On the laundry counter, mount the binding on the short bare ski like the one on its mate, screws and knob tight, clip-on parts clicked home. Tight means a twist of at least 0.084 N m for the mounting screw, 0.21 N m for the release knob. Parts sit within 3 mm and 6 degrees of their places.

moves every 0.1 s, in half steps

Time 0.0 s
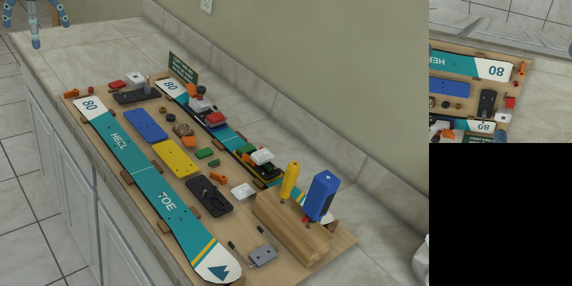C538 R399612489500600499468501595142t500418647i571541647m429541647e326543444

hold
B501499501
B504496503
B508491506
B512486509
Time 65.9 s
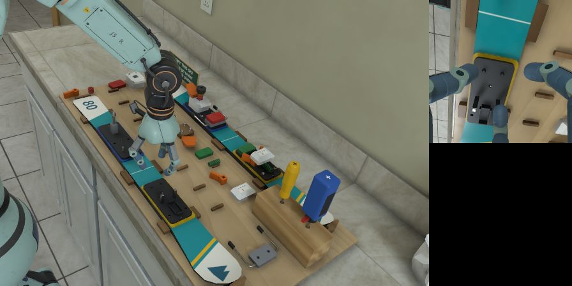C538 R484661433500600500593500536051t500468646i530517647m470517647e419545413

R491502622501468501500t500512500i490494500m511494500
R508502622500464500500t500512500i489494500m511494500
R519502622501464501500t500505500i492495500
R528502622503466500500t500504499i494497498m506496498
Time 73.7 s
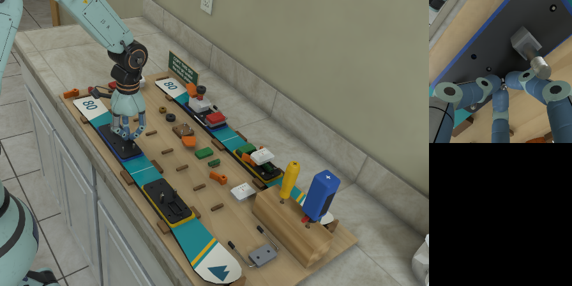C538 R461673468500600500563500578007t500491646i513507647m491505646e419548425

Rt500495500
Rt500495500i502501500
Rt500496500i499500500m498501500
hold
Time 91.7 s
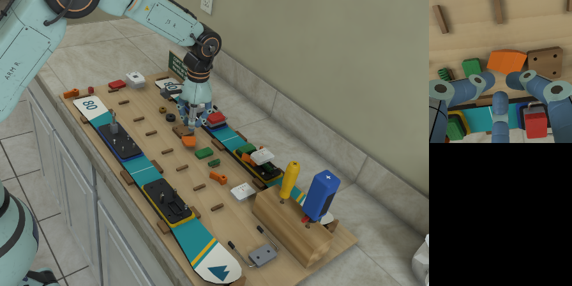C538 R505662478500600499505501600015t500485646i513508647m487508647e441562434

R498532589501502501500
R498542547503502500500
R500536514
R501518501
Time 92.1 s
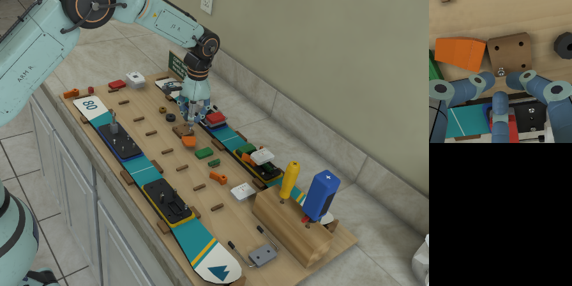C538 R505670491500600500507500600015t500485646i513508647m487508647e444569442

hold
hold
hold
R499506499
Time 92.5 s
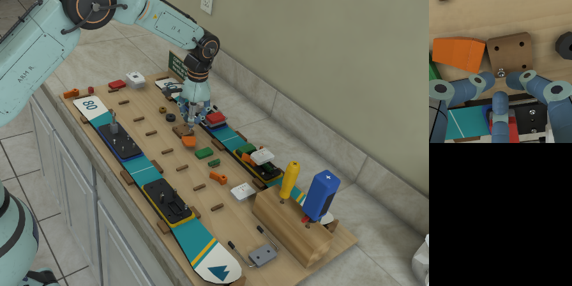C538 R505670491500600500507500600015t500485646i513508647m487508647e445570442

R499514499
R497520500
R499520501
R500518500
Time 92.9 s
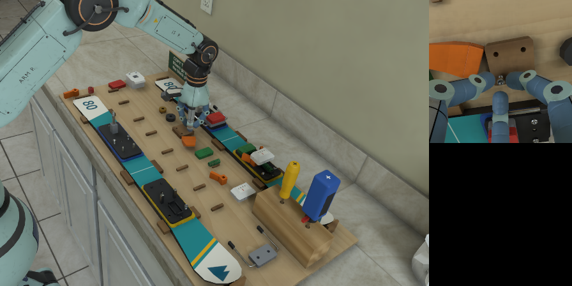C538 R504674491500600500507500600015t500485646i513508647m487508647e445571442

R500514500
R500510500
R500506500
hold
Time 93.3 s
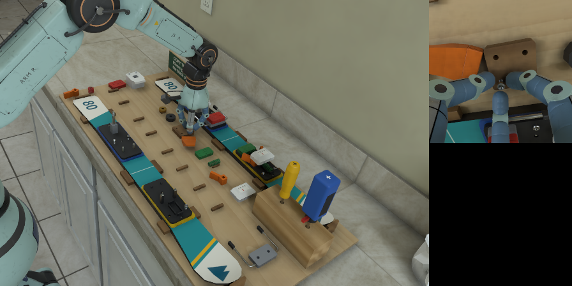C538 R504676491500600500507500600015t500485646i513508647m487508647e446572443

hold
Rt500505500i496497500m505497500
hold
Rt500505500i495497500m505497500
Rt500505500i495497499m506497499
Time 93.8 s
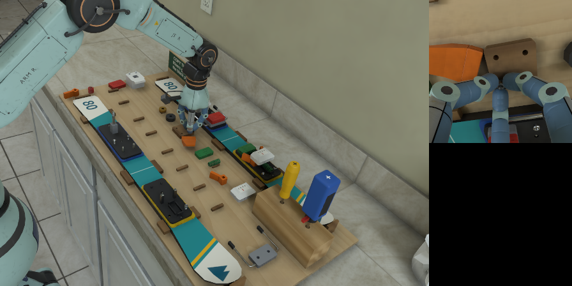C538 R504676491500600500507500600007t500489647i510506647m490506648e446572443

Rt500502499i497498498m504498498
Rt500505497i493496495m508496495
R500500500i492495495m508495495
R500496500i493496496
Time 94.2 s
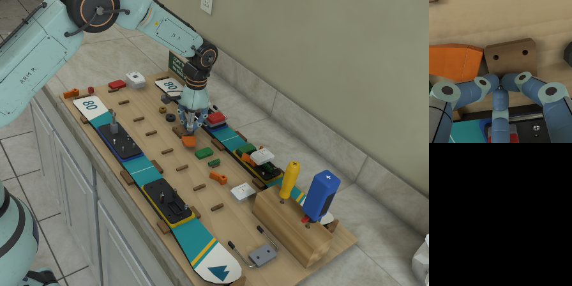C538 R504676491500600500507500600004t500489647i509505646m492505647e446572443

R500488500m506496496
R500482500
R500480500
R500480500
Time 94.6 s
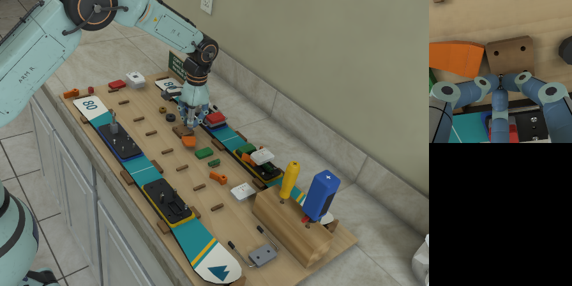C538 R504672491500600500507500600005t500489646i509505646m491505646e445570442

R500484500
R500492500
hold
hold
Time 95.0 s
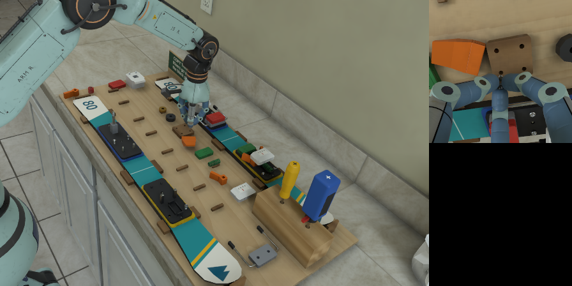C538 R504671491500600500507500600005t500489646i509505646m491504646e444570442

R499476484500506500500
R497454460500510500500
R493454422500516500500
R492466392500524500500
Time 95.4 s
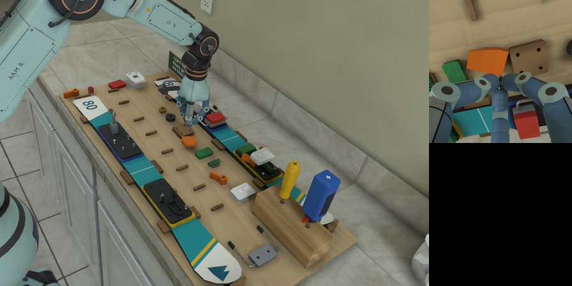C538 R503663479500600501516499599005t500489646i509505646m491504646e441563435

R489480378499530501500
R489492373499532501500
R491498374497534500500
R489498373497536500500
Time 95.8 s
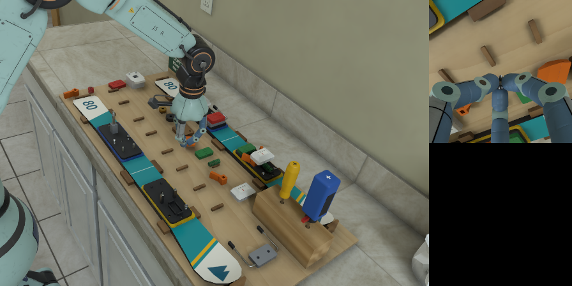C538 R501661451500600500540500592005t500489646i509505646m491504646e434554422

R489500373499536501500
R489500373499536501500
R491500374497534500500
R491502374499532499500
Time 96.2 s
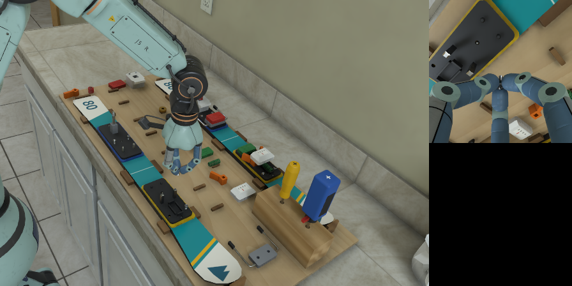C538 R499661423500600500563499578005t500489646i509505646m491504646e429549413

R491508374500528500500
R491518385499524501500
R495532424497516500500t500506497i494495497m506498497
R497540460497508500500
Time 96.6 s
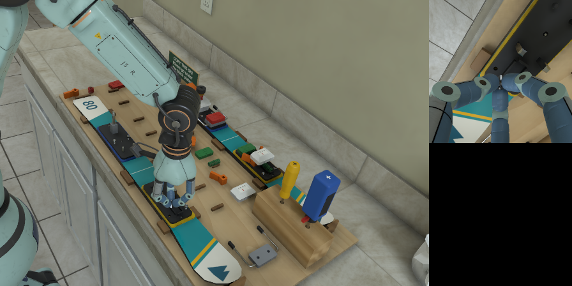C538 R497666403500600501574499567005t500490646i509505647m491505646e429549406

R500528486
hold
hold
hold
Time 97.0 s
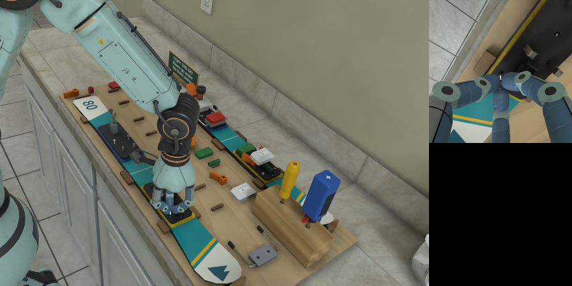C538 R497669402500600500574500567005t500490646i510505647m492505647e432549406

R499504501
R497510503
R497510503i493496496m505496497
R501508501
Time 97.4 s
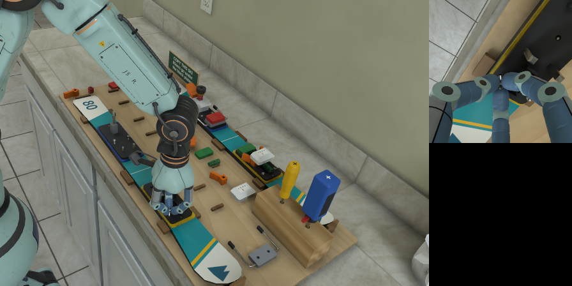C538 R496670402500600500574500567005t500490646i510505647m491505647e432550406

R503508500
R501510499
R500510500
R500508500
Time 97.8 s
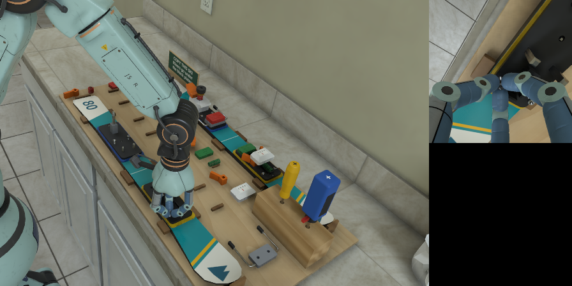C538 R497672402500600500574500567004t500490646i509505647m491505647e434551406

hold
hold
hold
Rt500503499i496498498m503498499
Rt500501500i499500500m501500500
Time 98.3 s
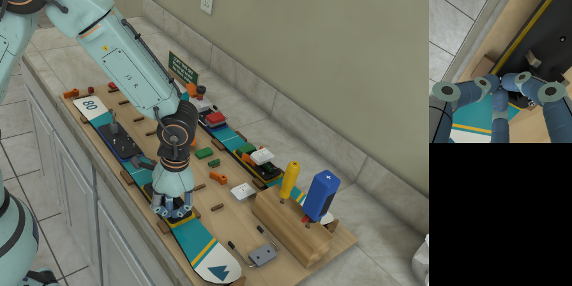C538 R497673402500600500574500567005t500489646i509505647m491505647e434551406

Rt500498500i502501500m498501500
Rt500497500i503501500
Rm498501499
hold
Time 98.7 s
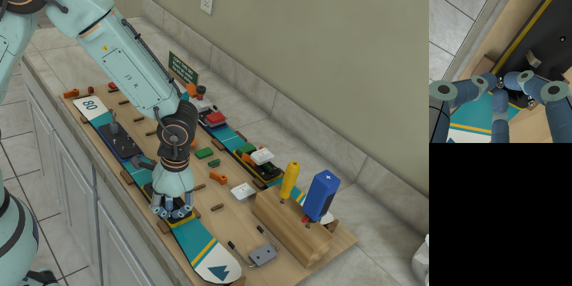C538 R497673402500600500574500567010t500487647i512506647m489506646e434551406

R500488500t500489500i509506500m490506500
R499466501t500478500i519512500m480512500
R499452501t500478500i520512500m480512500
R500450500
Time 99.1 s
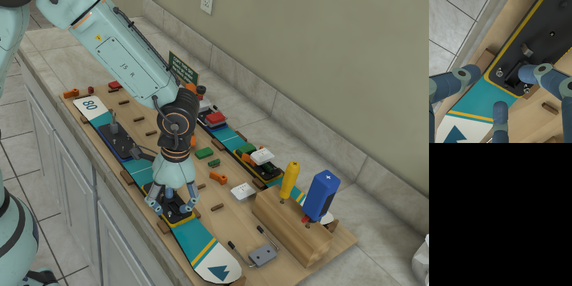C538 R497665402500600500574500567051t500466647i529516647m471516646e430549406

R500464500m493504500
hold
Rt500499500
R501500499
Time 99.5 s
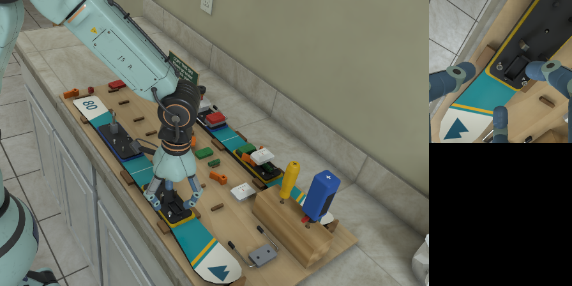C538 R497662402500600500574500567060t500462647i533519647m467519646e427548406

hold
B500499500
B500495500
B499490500
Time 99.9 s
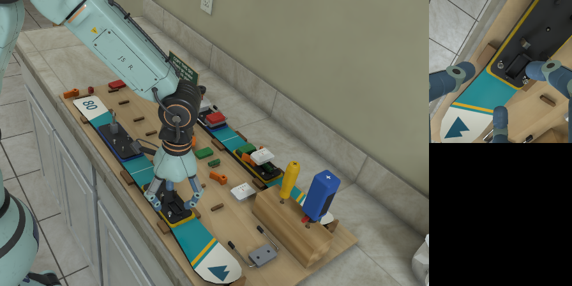C538 R497661401500600500574500567060t500462647i533519647m467519646e428548405

B499485500
B499480500
B499476500
B499473500
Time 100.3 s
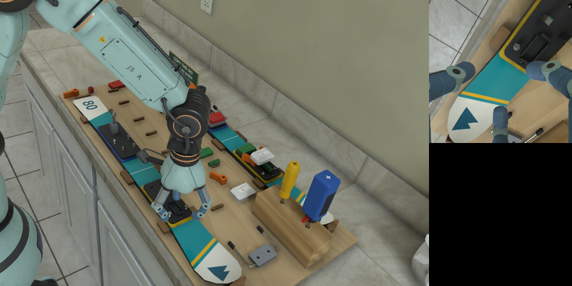C538 R503662394500600500574500567060t500462647i533519647m467519646e432548398

B499469500
B498466500
B498465500
B498464500
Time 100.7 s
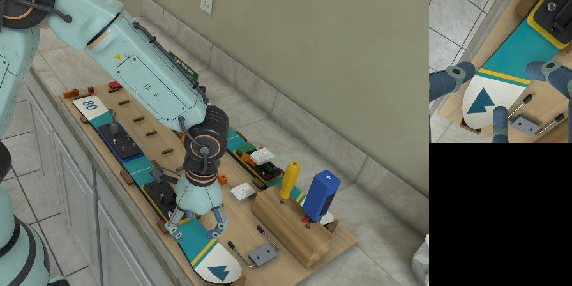C538 R511662381500600500574500567060t500462647i533519647m467519646e440548387

B499464500
B499464499
B498465499
R499500501 B498467500
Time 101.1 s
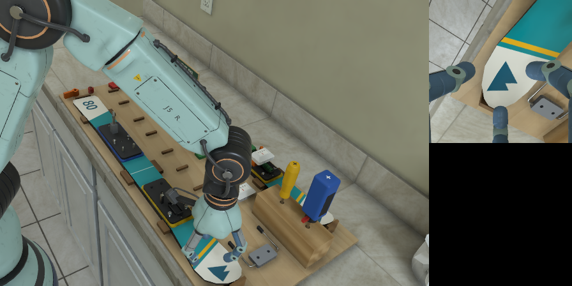C538 R520662368500600500574500567060t500462647i533519647m467519646e449548373

B499470500
B499473500
B499477500
B499481500
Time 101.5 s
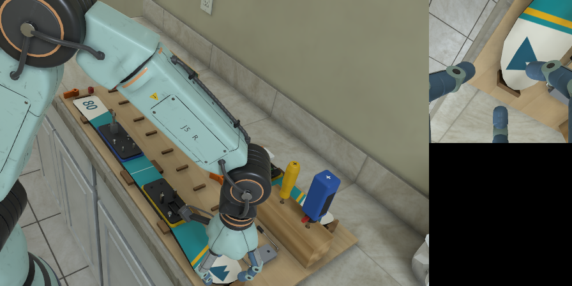C538 R526662359500600500574500567060t500462647i533519647m467519646e456548363

B499486500
B500491500
B500496500
hold
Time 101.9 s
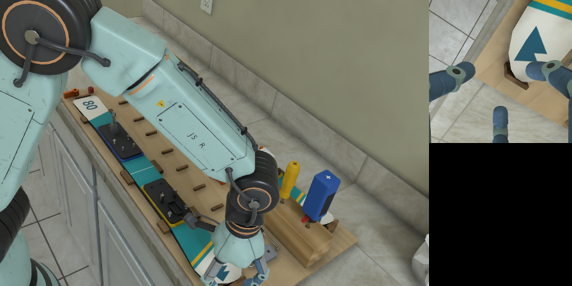C538 R528662356500600500574500567060t500462647i533519647m467519646e459548360

hold
hold
hold
R504472501500492500500
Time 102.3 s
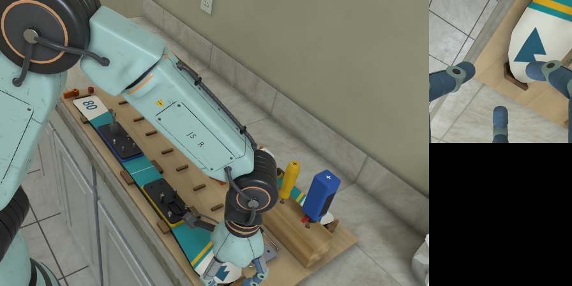C538 R528661356500600500574500567060t500462647i533519647m467519646e458548360

R506438506500480500500
R514410514500466500500
R528394523500454500500
R544392533500442500500
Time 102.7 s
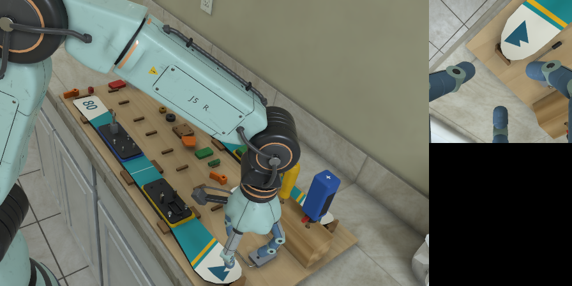C538 R532641360501600500552500585060t500462647i533519647m467519646e453545360

R555400544500434500500
R565412554500430500500
R573424560501428501500
R582436565501428501500
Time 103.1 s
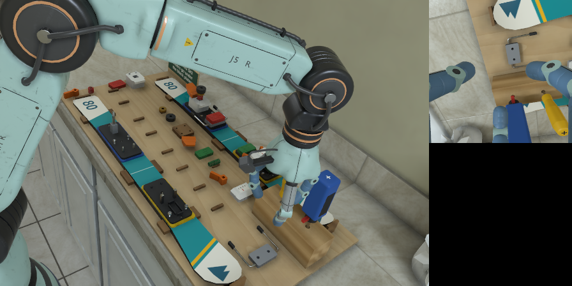C538 R547621371500600500502500600060t500462647i533519647m467519646e460548362

R589448570500430500500
R593466574500434500500
R594480575501438499500
R587502571501448499500
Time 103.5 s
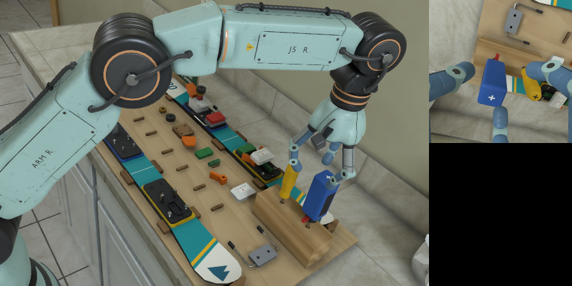C538 R567614387500600500455500589060t500462647i533519647m467519646e480562368

R575522561501460499500
R545540537501476499500
R518548516501488499500
R504528504
